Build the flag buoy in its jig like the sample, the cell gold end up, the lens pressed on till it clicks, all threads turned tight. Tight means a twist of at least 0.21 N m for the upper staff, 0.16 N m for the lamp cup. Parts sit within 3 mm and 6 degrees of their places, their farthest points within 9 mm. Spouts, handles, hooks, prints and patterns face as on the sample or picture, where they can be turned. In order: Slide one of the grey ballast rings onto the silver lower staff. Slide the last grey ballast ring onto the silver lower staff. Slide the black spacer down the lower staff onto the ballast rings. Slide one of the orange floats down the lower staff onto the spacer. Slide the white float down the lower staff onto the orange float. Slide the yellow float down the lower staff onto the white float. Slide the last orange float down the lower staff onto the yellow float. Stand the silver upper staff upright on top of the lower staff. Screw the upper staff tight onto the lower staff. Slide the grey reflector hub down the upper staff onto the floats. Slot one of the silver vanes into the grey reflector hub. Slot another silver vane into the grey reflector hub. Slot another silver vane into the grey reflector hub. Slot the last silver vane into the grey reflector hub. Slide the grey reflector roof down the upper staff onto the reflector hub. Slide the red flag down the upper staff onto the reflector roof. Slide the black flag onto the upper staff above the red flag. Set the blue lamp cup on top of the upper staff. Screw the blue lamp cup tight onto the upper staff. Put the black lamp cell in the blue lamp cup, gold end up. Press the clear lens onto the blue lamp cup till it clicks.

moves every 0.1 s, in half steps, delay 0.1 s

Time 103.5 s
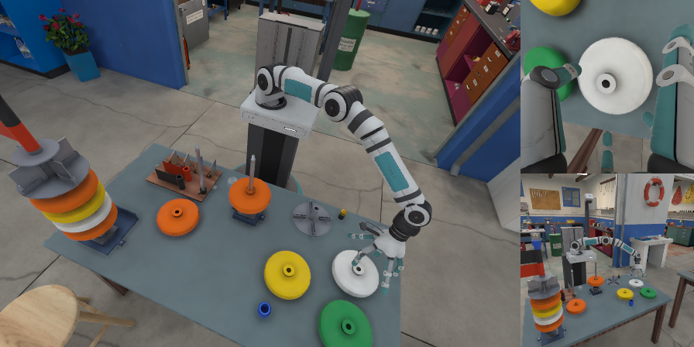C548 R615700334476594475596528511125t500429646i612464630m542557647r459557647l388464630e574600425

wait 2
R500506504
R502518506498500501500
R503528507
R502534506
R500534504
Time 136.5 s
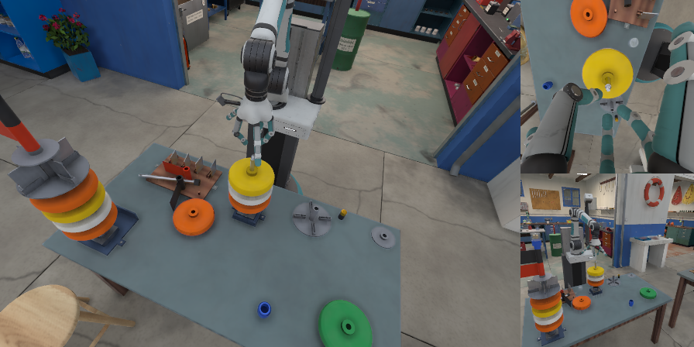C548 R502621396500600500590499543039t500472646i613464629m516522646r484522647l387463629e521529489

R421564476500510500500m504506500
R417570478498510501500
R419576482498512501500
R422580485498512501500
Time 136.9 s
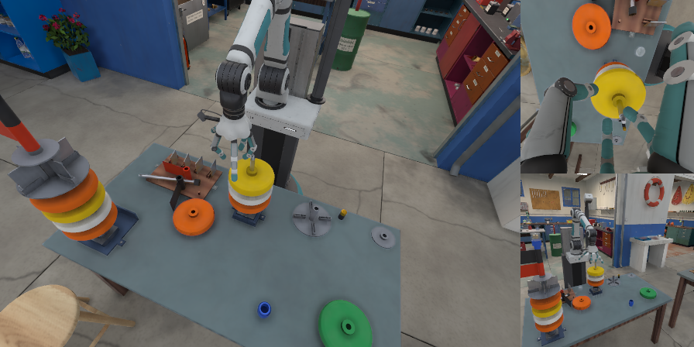C548 R487633391501600501593499537055t500465646i613464629m521529646r479529647l387463629e517531479

R427584487498512501500
R432586487499510503500
R437590489499510503500
R443594493499510503500
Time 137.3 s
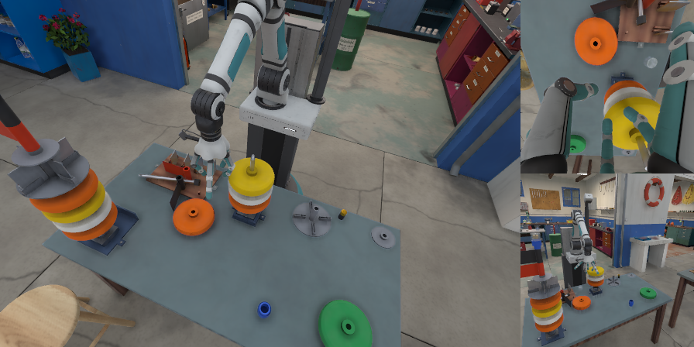C548 R472651387501600500596499529056t500464646i613464629m521529646r479529647l387463629e509536466

R446598496498512501500
R452600498498512501500
R454602499498510501500
R456600499499510503500
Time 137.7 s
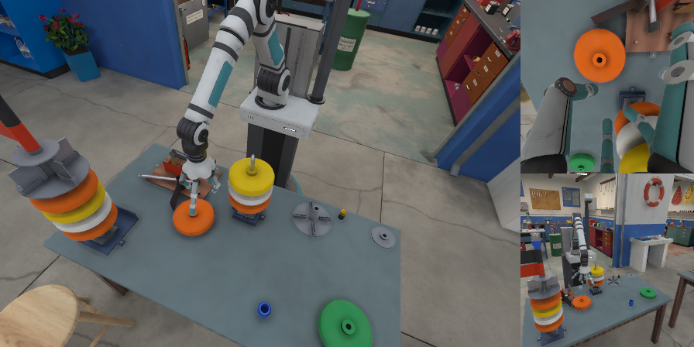C548 R460673386501600500598499521056t500464646i613464629m521529646r479529647l387463629e498544453

R459596500501510502500
R461586499500510500500
R470568500498508501500
R479548502498506501500
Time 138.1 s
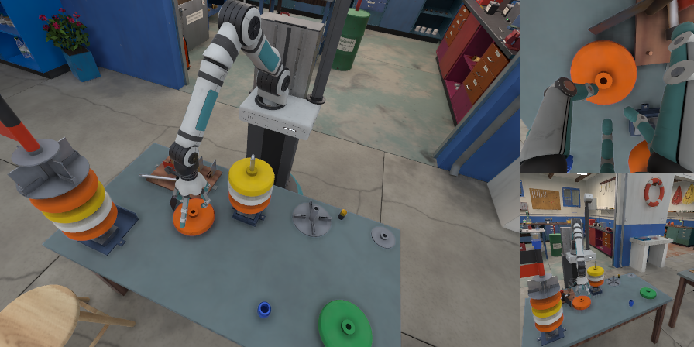C548 R451693385501600501599499514056t500464646i613464629m521529646r479529647l387463629e488555443

R487526501
R494514500
hold
R498500501
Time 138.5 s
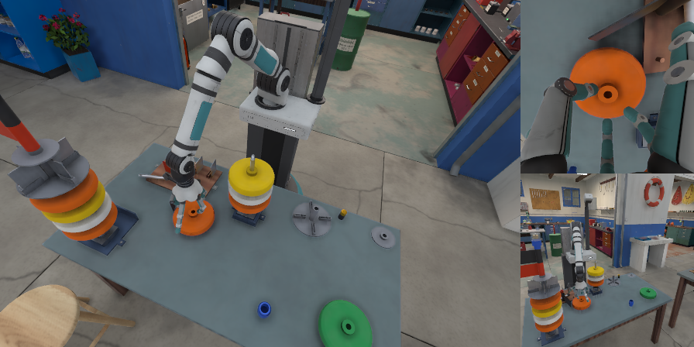C548 R448701385501600500599499511056t500464646i613464629m521529646r479529647l387463629e484560439

hold
hold
R501498502
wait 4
R503498501
hold
hold
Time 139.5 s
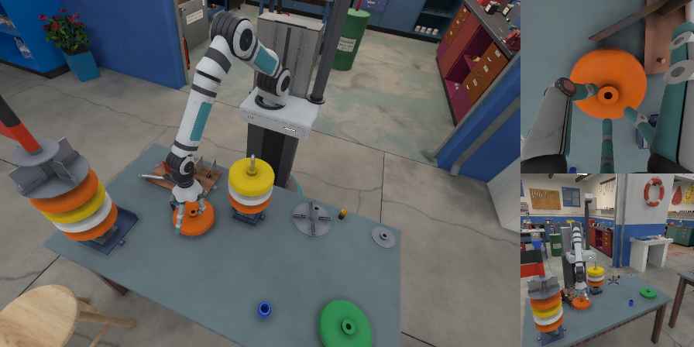C548 R448701385501600500599499511056t500464646i613464629m521529646r479529647l387463629e485560439

hold
R501512502
R502526504501502502500
R503536503
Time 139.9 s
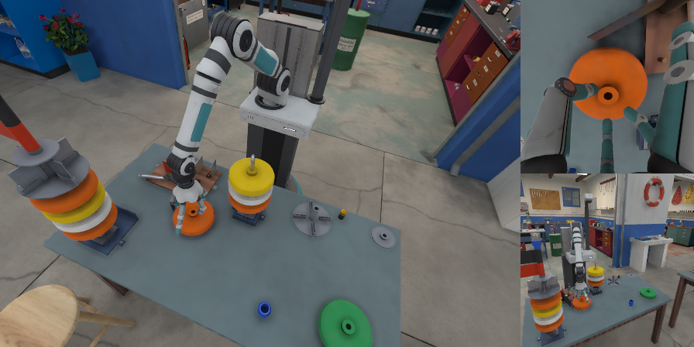C548 R448703385500600500599500511056t500464646i613464629m521529646r479529647l387463629e484561439

R503538503
R501530502
R501520502t500501500m499499500r501498500
R501508502t500505500m497496500r503495500
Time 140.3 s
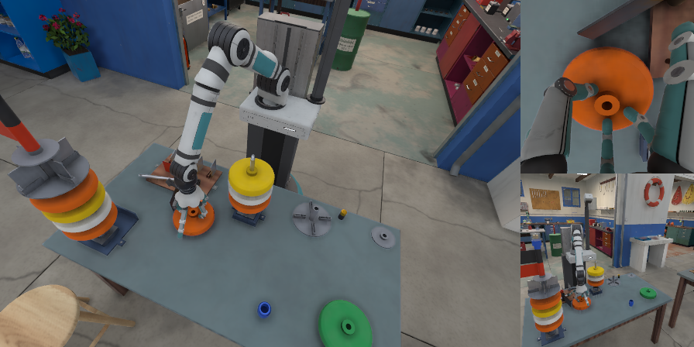C548 R448710385500600500599500511056t500464646i613464629m521529646r479529647l387463629e483565436

R501504502t500508500m495493500r505493500
Rt500510500m494492500r506491500
Rt500502499m499499499r501498499l501500501
Rt500505497i497501503m498497498r503496498l503501503
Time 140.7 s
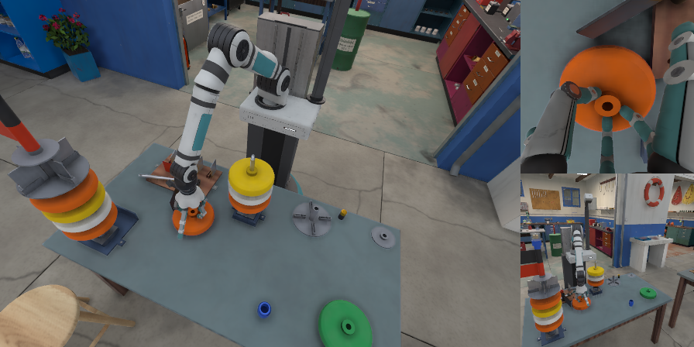C548 R448711385500600500599500511039t500472647i613464629m516522647r484522647l387463629e482566435

Rt500508495i495501504m496494496r504494496l506502505
Rt500511495i494502505m495493496r505493496l506502505
Rt500509496i494502505l506502505
Ri494502505m495494497r504494497l506502505
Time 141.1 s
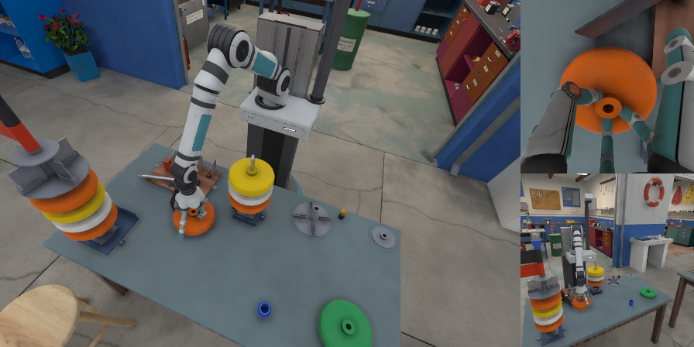C548 R448711385500600500599500511034t500475644i608465633m515521645r486520645l393465634e482566435

Rt500508497i494502505l506502505
Ri494502504l506502504
Ri494502504m495493497r505494497l506502504
Ri493502504l505502503
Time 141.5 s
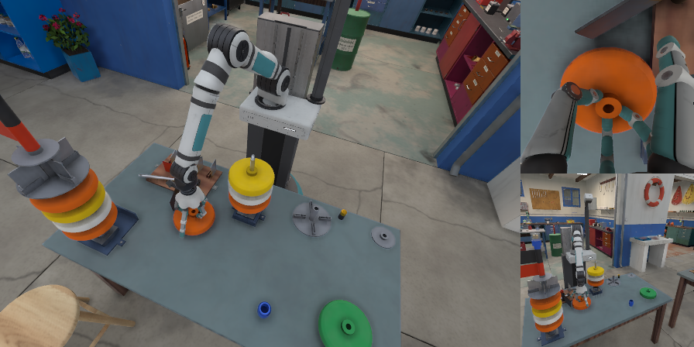C548 R448711385500600500599500511034t500476645i600467639m515521645r486520645l400467640e482566435

Ri493502504l506502503
Rt500509496i493502504
R499496503i494502503l505502502
R501484502l505502502
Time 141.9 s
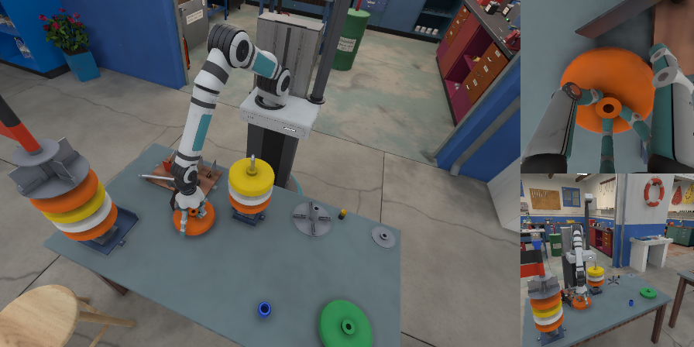C548 R448711385500600500599500511034t500476645i592470644m515521645r486520645l407470643e482566435

R501466502
R506440498
R509414496
R515398494
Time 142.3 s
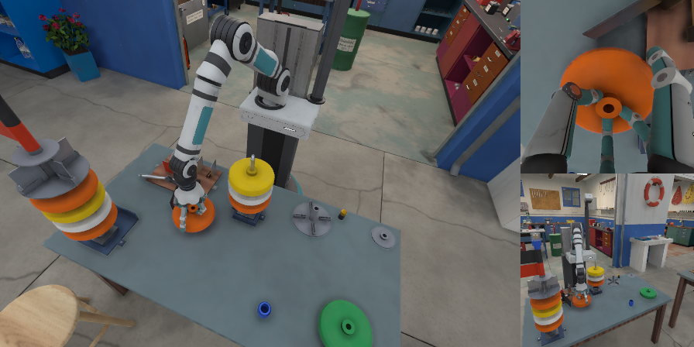C548 R449700385500600500599500510034t500476645i590471645m515521645r486520645l411471645e486559440

R516392496
R515390494
R513390495
R513390495
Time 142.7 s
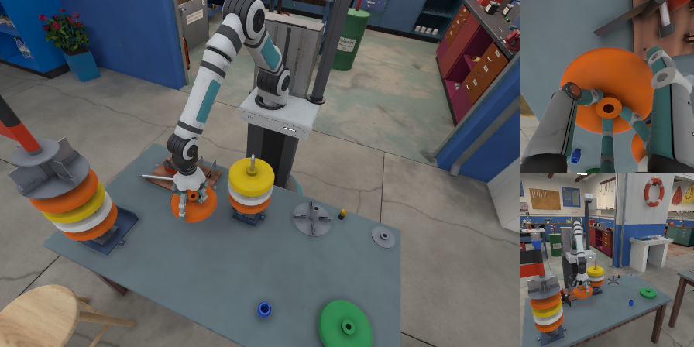C548 R453677383499600500599501510034t500476645i590471645m515521645r486520645l411471645e494548449

R516390496
R521392498
R529394503
R542398507
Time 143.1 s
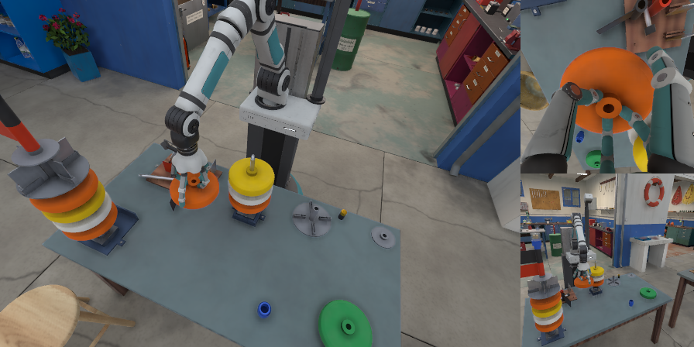C548 R456657383499600500599501511034t500476645i590471645m515521645r486520645l411471645e500542456

R550404512
R558410515
R565414516
R571420520m493493496
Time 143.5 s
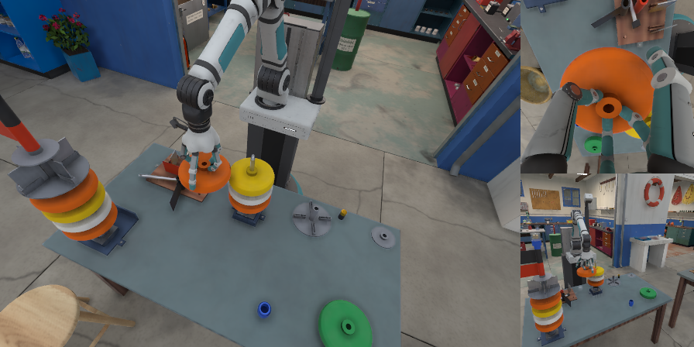C548 R468637385499600500599501510034t500476645i590471645m515521645r486520645l411471645e509535467

R577426524
R586442529
R591456532
R592470533
